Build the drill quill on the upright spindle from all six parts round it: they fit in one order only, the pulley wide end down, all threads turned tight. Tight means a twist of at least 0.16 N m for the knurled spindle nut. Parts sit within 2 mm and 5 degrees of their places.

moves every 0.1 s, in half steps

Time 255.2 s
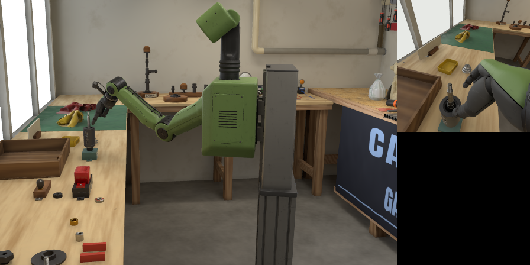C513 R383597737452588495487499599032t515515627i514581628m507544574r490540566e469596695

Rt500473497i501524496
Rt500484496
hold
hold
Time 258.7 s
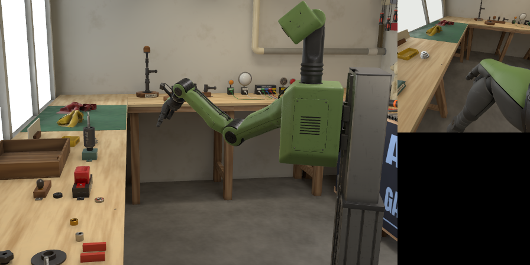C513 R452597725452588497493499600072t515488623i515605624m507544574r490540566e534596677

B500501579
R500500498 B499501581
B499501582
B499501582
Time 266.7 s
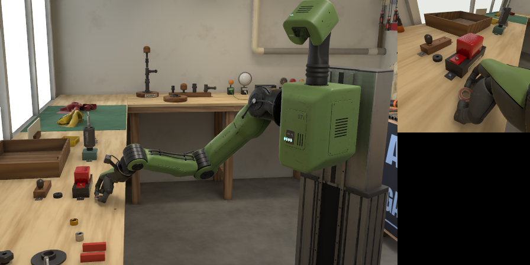C513 R415640604460589480456500590015t517525607i518567608m507544565r490541558e503615633

R489420510500516500500t500500499i501495499r500501499
R481410518500518500500m500501500r500501500
R473406524500518500500m500500502r500500502
R470406527500514500500i500496498
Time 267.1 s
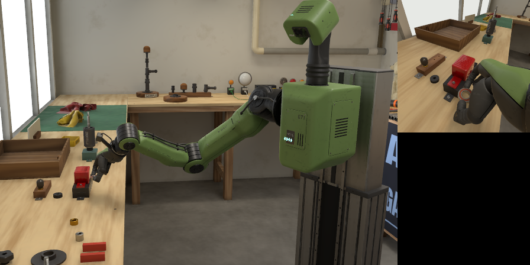C513 R410620608457589485468500595017t517524607i518566608m507545565r490542557e494608630

R470406527500510500500
R470406529
R469408533
R465414541
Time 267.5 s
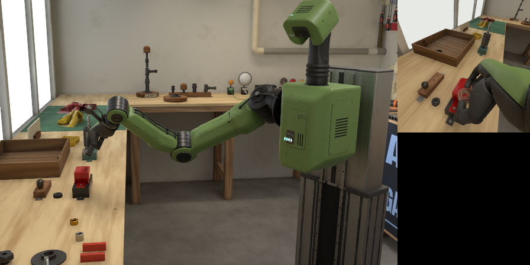C513 R403600615457589488473500596017t517524607i517566608m507545566r490542559e485597628

R459422547
R453438554
R455458556500498502500t500502499m500499501
R463478546t500503499
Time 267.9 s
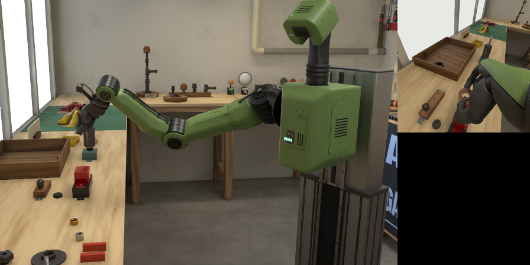C513 R393586626457589487472501596017t517524607i517566608m507544566r490542559e479586627

R475490533i501495498m500500499r500500499
R488498515m500501498
Rt500501499i501496499m500501499
Rt499501499r500500501
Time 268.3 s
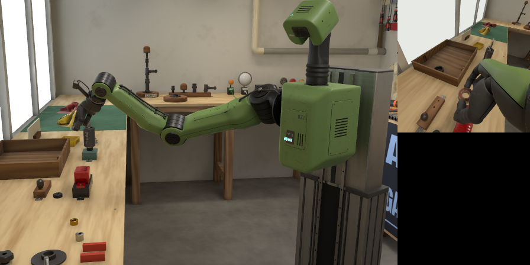C513 R390585630457589487472501596016t518525607i517567608m507545565r490542558e479583628

Rm500499501
Rm500499501 B500500501
B500500505
B500500512
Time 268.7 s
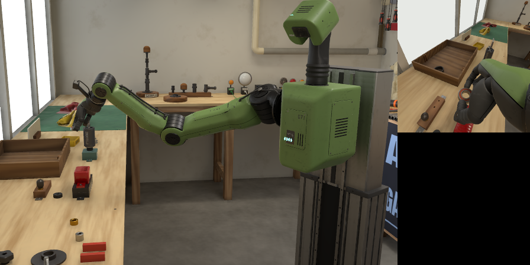C513 R390585629457589486471501596016t517524607i518567608m507544566r490542559e478583627

B500500521
B500500529
R501500496 B500500537
B500500545
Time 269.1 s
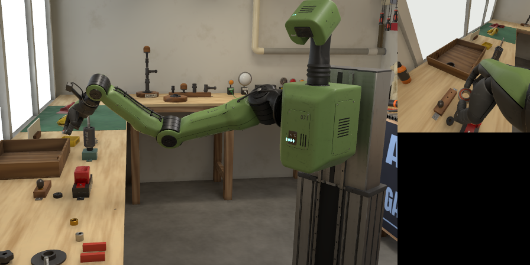C513 R386585612458589483464501593016t517524607i518567608m507544566r490542559e475583617

B500500552
B500500558
R500498498 B500500564
B500500569
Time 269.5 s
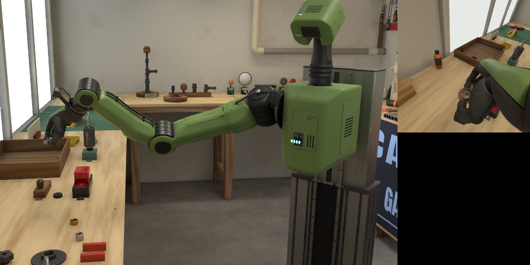C513 R383585575461589476448501585016t517524607i518567608m507544566r490542559e470583596

B500500573
R503500497 B500500576
B500500579
B499500581
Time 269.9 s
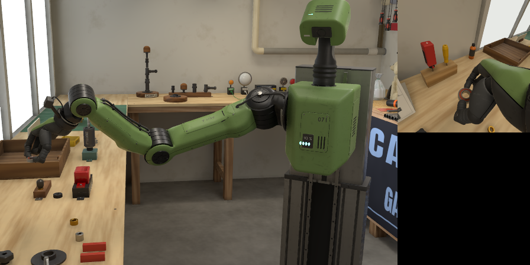C513 R390585527468589468430501571016t517524607i518567608m507544566r490542559e469583567

B499500582
B500500582
B500500582
B500500579
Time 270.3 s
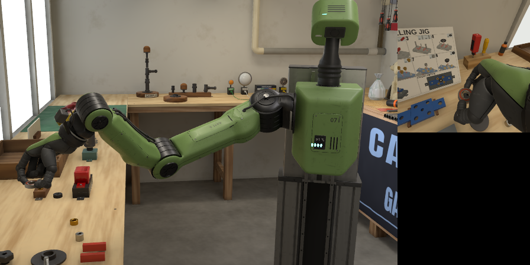C513 R406585484476589461416501554016t517524607i518567608m507544566r490542559e476583537

B500500576
Rt501501499m500500501 B500500572
R500498500 B500500569
B500500563
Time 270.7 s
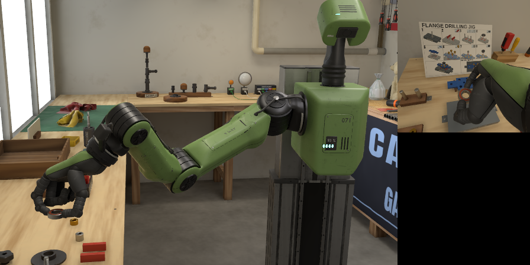C513 R436585440486589457405501531016t518524607i518567608m507544567r490542559e488584511

R500498500 B500500557
B500500550
R500498502 B500500544
B500500536
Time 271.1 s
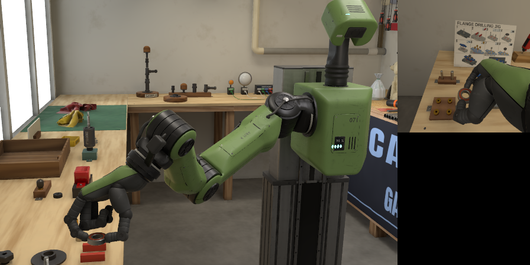C513 R457585418493589455402501517016t518524607i518567608m507544567r490542559e500583495

R498498500 B499500528
B499500519
R498498501 B500500511
R497498503 B499500504
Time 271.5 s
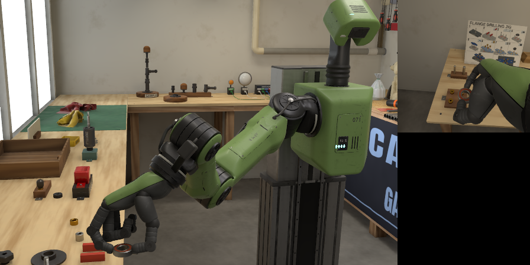C513 R470585408496589455400501510016t518524607i518567608m507544567r490542559e505583490

B492500500
R500500500 B480500499
B468500500
B458500501
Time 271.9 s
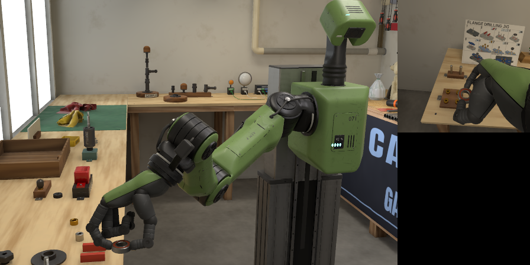C513 R468586415496589455400500510016t518524607i518567608m507544567r490542559e503583497

B449500501
B442500501
B438500501
B435500501
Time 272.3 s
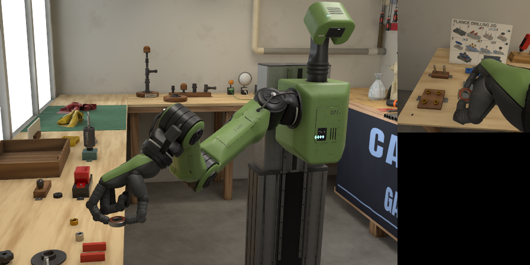C513 R462585439496589455400501510016t518524607i518567608m507544567r490542559e497583521

B435500501
B437500501
B441500501
B448500501
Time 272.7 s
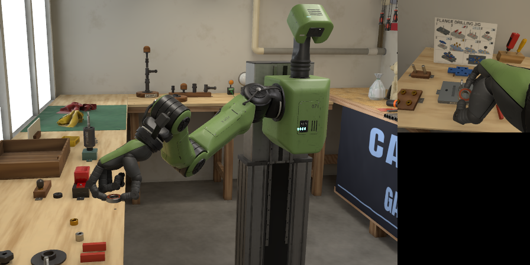C513 R456585463496589455400501509016t518524607i518567608m507544567r490542559e490583547

B456500500
B466500500
B476500500
B488500500
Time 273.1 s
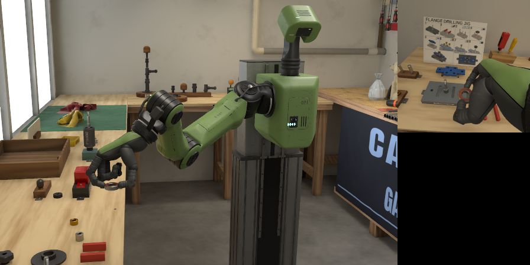C513 R451585481496589454400501509016t518524607i518567608m507544567r490542559e487583562

B497500498
B501500492
B501500484
B500500475
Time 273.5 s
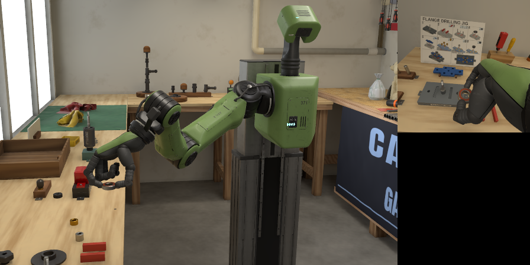C513 R448585483495589455401500511016t518524607i518567608m507544567r490542559e485583565

R496496507 B500500468
B500500461
R500500500500500500500 B500500455
B500500449
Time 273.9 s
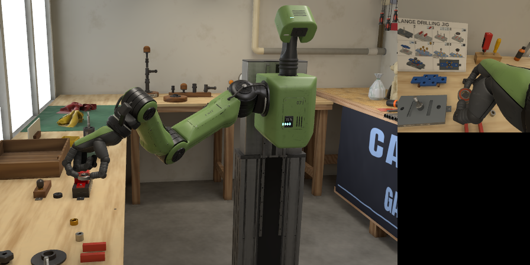C513 R430585500490589456403500523016t518524607i518567608m507544567r490542559e475583576

B500500444
B500500438
R500498502 B500500433
B500500429
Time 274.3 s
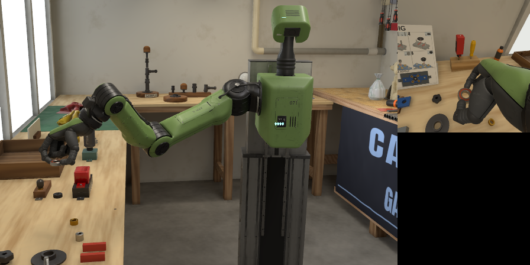C513 R404585529482589458408500540016t518524607i518567608m507544567r490542559e463583595

R500500502 B500500425
R500500502t499501500i500495498 B500500422
B500500420
B500500418
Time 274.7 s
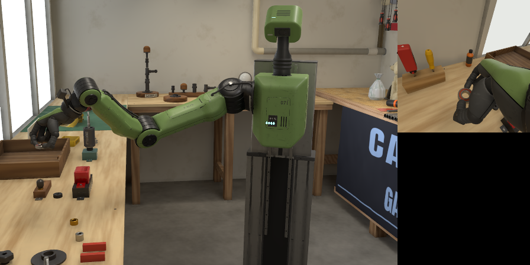C513 R380585573473589464420500561016t518524607i517566608m507544567r490542559e453583623

B500500416
B500500416
B500500417
B500500419
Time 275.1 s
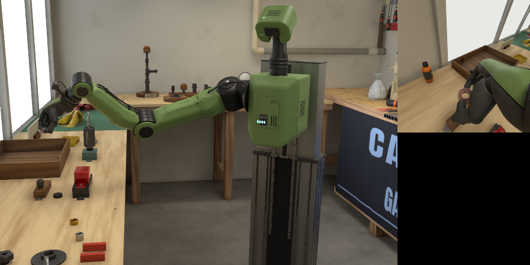C513 R366585625465589472438500579016t518524607i517566608m507544567r490542559e449583655

B500500420
B500500423
B500500426
B500500430
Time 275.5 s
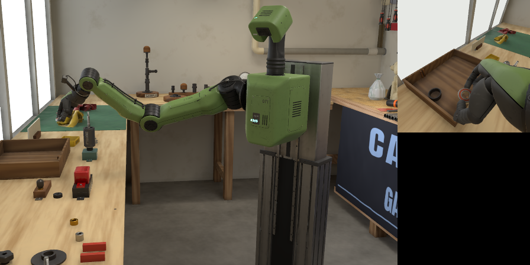C513 R365585675459589481459500591016t518524607i517566608m507544567r490542559e454583685

B500500435
B500500440
B500500445
B500500451
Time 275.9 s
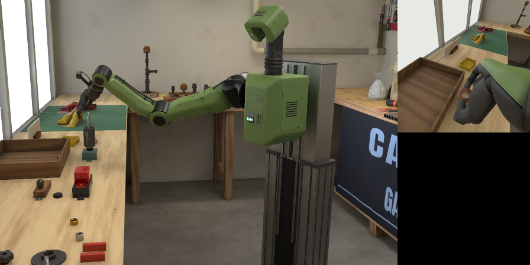C513 R373585713456589489476500597016t518524607i517566608m507544567r490542559e462583707

R500500498 B500500458
B500500465
R501500496 B500500472
B501500479
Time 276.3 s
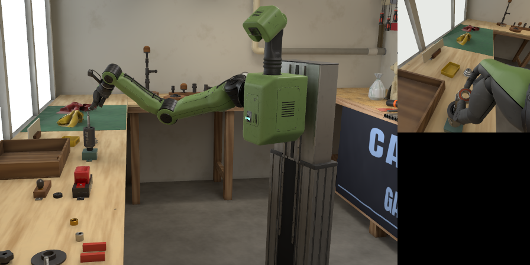C513 R381585735455589494487501599016t518524607i517566608m507544567r490542559e468583719

B501500487
R501500496
hold
hold
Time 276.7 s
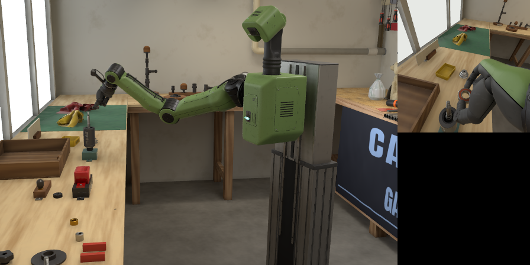C513 R383585739455589495489501599016t518524607i517566608m507544567r490542559e470583721

R500498500
hold
hold
hold
R491500494500496500500
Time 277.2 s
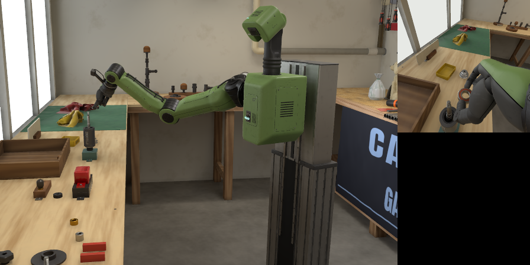C513 R383585739455589495489501599016t518524607i517566608m507544567r490542559e470583721

R483500487498490500500
R476500481498486500500
R472502480498486500500
R477508484498490500500
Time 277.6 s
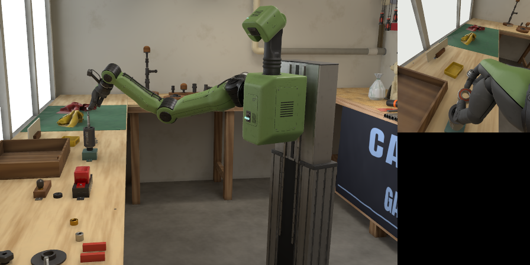C513 R377586735456589489480502598016t518524607i517566608m507544567r490542559e467582718

R485518488500494500500
R492526492500498500500
R497534497500502500500
R500544500500506500500
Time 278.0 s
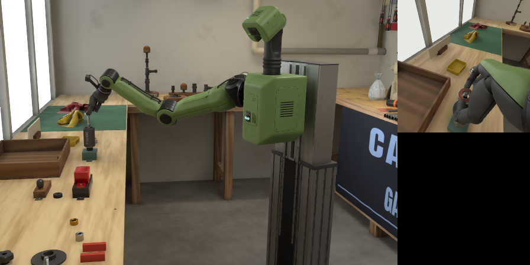C513 R376591734457589489479502598016t518524607i517566608m507544567r490542559e468584716

R500552500500506500500
R500544500500504500500
R500530500
R500520498500502500500
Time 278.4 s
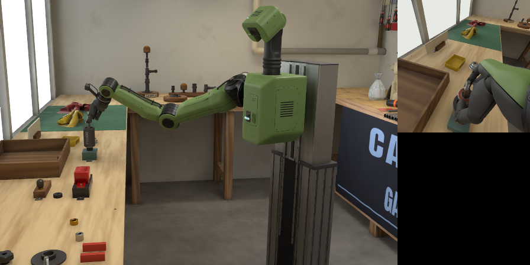C513 R376601734456589490482502598016t518524607i517566608m507544567r490542559e470588717

R502514499
hold
R500502500
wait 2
Ri500498499
R502500500500502500500t499500500i500499500
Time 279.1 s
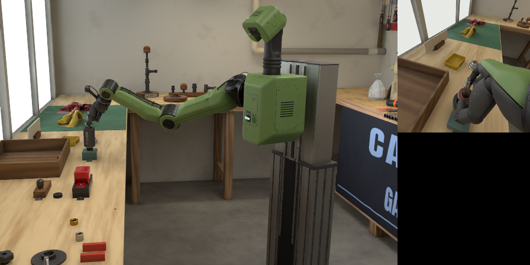C513 R376602734456589490482502598016t518524607i517566608m507544567r490542559e470589717

Rt500498500i500502500
R502500500t500497500i500503500
R508496500500502500500t499496500i499504500
R514488502500506500500t499495500i499506500m500500502r500499502
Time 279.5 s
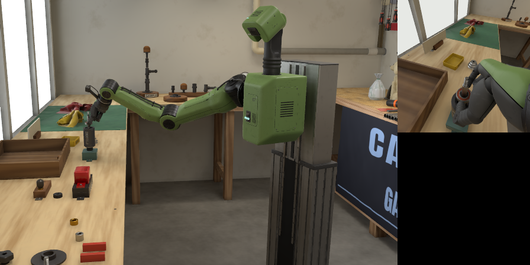C513 R377602734456589491484502599021t518521607i517569608m507544567r490542559e470589717

R524480504500510500500t499498499m500500504r500499504
R530476504500512500500t500501499m500500505r500499505
R526480503500510500500t500502499m500500505r500499505
R518486503500506500500
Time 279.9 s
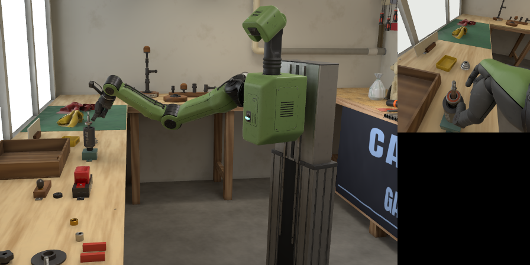C513 R383597735455589494492502600024t517520606i516574608m507544573r490541565e472589719

R510494501500504500500
Rr500500501
hold
R500498500
hold
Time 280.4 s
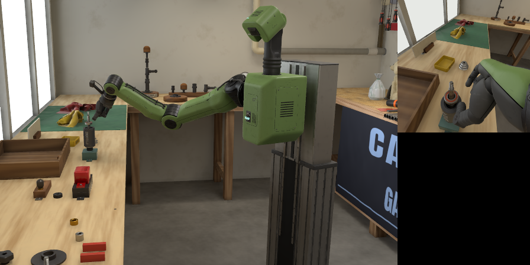C513 R383597735455589495493502600024t517520606i516574608m507544574r490540566e472589720

Rt500498504i499503505
Rt502490513i498513514
Rt500479517i498524516
Rt500472513i500527510m500500501
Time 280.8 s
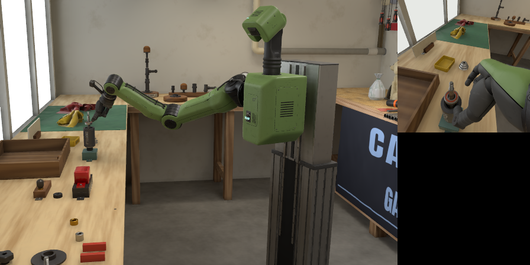C513 R383597735455589495493502600040t518511618i514588622m507544574r490540566e472589720

Rt500477505i501517502
Rt498488500i501508499
Rt498495499
hold
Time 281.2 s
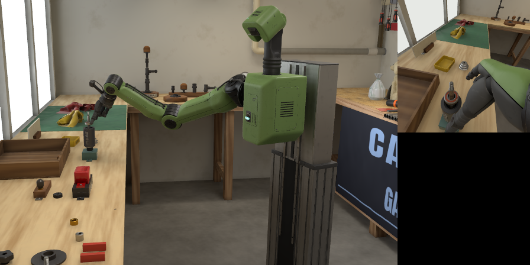C513 R383597735455589495493502600071t516489623i515606623m507544575r490540566e472589720

R500498500t499504501i500496501
R500484500500498500500t499513501i500488502
R500464500500496500500t499516501
R497436495500490500500t500513500i500486500
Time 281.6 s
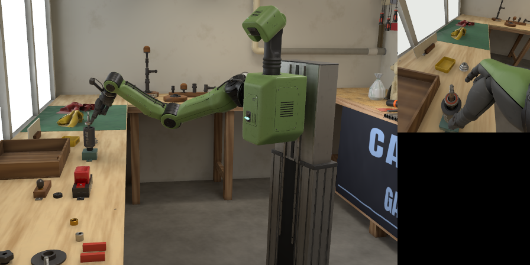C513 R383593735455589494492502600056t515499625i515596625m507544575r490540566e471587720

R495418486500482500500t500511500i500488500
R489414470500476500500t500513500i500489500
R481422452500468502500t500514500i500487500
R474440431501466502500t500511500i500488500
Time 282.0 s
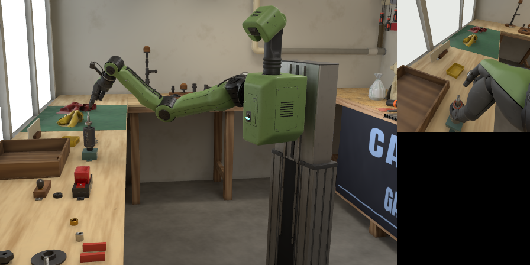C513 R381575729457589486474502597034t515514625i515582625m507544575r490540566e466579715

R470458416500464502500t500502500i500496500m500500499
R471476406500466502500t500499500i500498500m499500500
R472488402500468502500t500502500i500498500
R474496398500470500500t500502500i500495500
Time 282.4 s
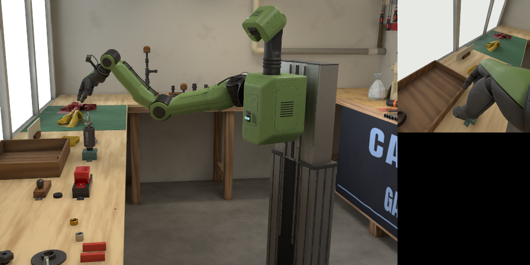C513 R375569709461589476451502587027t515517625i515575625m506544574r490540566e461577704

R478498399500472502500i500497500
R483502399500472502500t500503499i500496499m501500500
R485502397500472502500t500502500i499500500
R488506396500474500500t500501500i500501500
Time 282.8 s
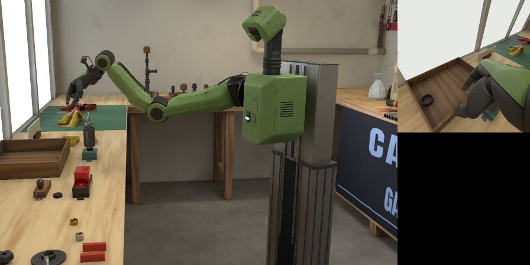C513 R371570690466589469435501576022t515521624i515571625m506544574r490540566e459577692

R491512397498476500500
R495518398500476502500
R500522397500476502500
R504528398500478500500
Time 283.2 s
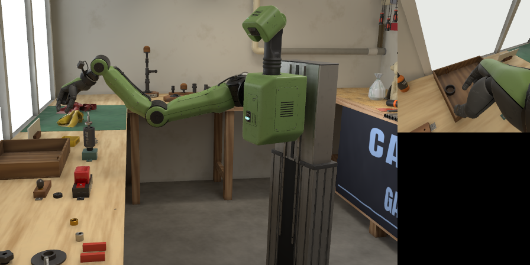C513 R370573664472589463421501561023t515521624i515573625m507544574r490540566e459579680

R507534401498480500500
R508538403500480502500
R510542405500480502500
R514546406500480500500
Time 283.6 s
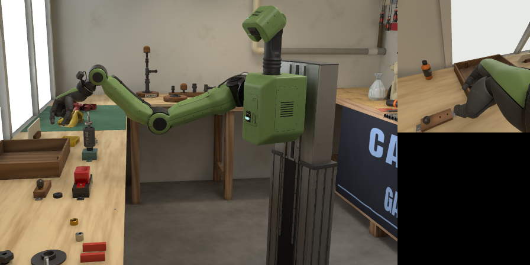C513 R372580646477588459413501549023t515521624i515573625m507544574r490540566e461584670

R518546407500480500500
R520546408500480500500
R521548408500478502500
R525548409500478502500
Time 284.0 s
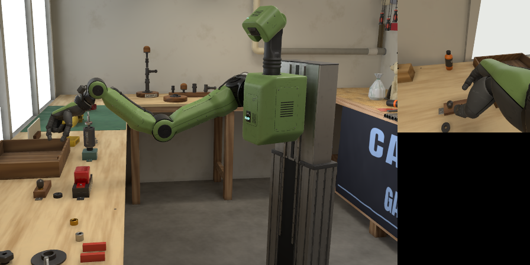C513 R376591626484588455406501535023t515521624i515573625m507544574r490540566e465590661

R529548412498480500500
R531546413498480500500
R533546411500478500500
R535546412500478502500
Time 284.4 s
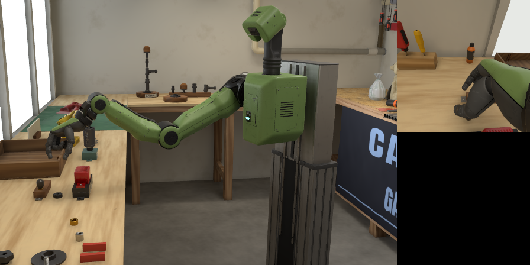C513 R383602604492588453401501517023t515521624i515573625m507544574r490540566e471594652

R538548415498480501500
R540548415498480500500
R542546416500480500500
R546546417500480500500
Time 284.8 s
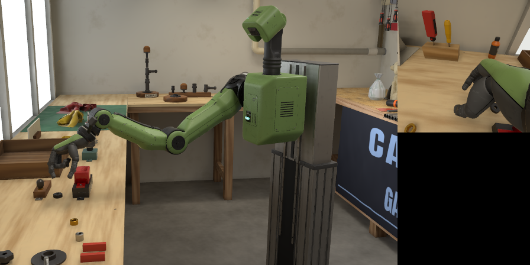C513 R392613586500588452400501502023t515521624i515573625m507544574r490540566e477597644

R547546421500480500500
R548542426500482502500
R544538433498484501500
R535530451500488500500
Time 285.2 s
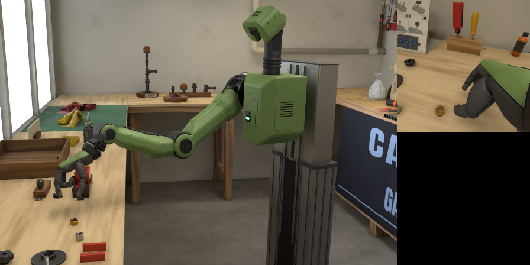C513 R401621571505587452401500489023t515521624i515573625m507544574r490540566e483599637

R523520469500492500500
R512508485
hold
R500498500500500500500
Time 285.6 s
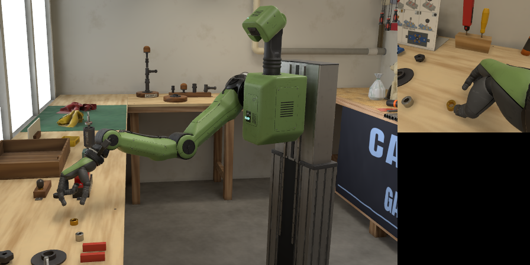C513 R405625565508587452401500484023t515521624i515573625m507544574r490540566e484599636

R500500500
R500502498
R502514492
R504530485500498500500
R504542478500496500500
